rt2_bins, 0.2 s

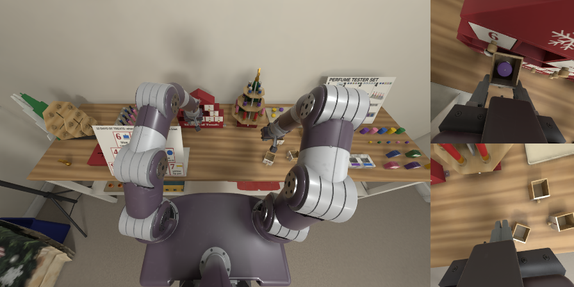R 459 -271 152, 35 1 -94, 0 -100 -1, 3. L 588 118 143, 38 4 -92, 13 -99 1, 52. Base. Head 0 57. Camera 14 -1 788, 54 0 -84, 0 -100 0

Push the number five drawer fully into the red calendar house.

0 128 128 128 128 128 128 237 129 126 126 128 128 127 142 128 128 128 128 128
